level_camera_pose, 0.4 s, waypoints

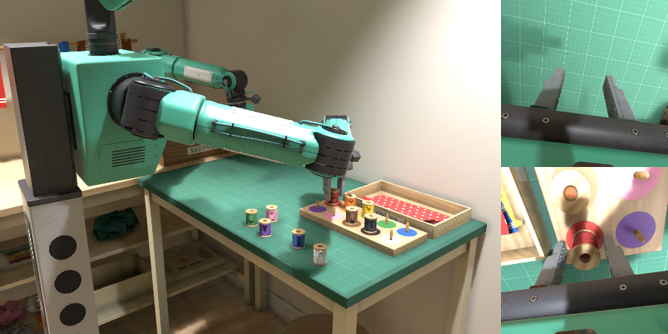R 245 541 1377, 0 100 -1, -79 0 -61, 47. L -40 435 1628, 9 99 -12, -79 0 -62, 50. Base. Camera 1395, -1 31 95, 100 2 0
R561635594500600499421500439047 L490609657509599488421500438050 B500500500

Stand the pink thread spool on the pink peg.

R558626593500600500421499438047 L490609657510599488421501439050
